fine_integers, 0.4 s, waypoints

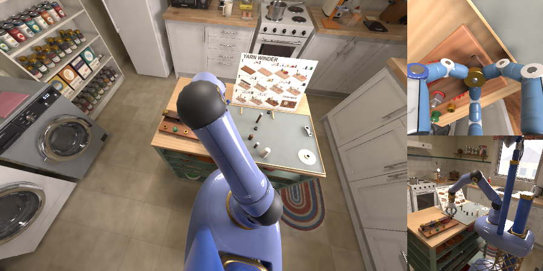R 454 188 73, 1 1 -100, -95 -31 -1, 22, tips 0 -19 131, 16 10 131, -16 9 131. Base. Camera 6 163 712, 49 9 -87, 18 -98 0
45427,18847,7297,-25285,18448,20,2183,0,-1906,13055,1604,976,13087,-1645,932,13132,0,0,0

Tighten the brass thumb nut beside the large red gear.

45335,18905,7407,-25335,18395,14,2702,0,-2268,13058,1867,1132,13087,-1885,1106,13130,-3,-30,-1
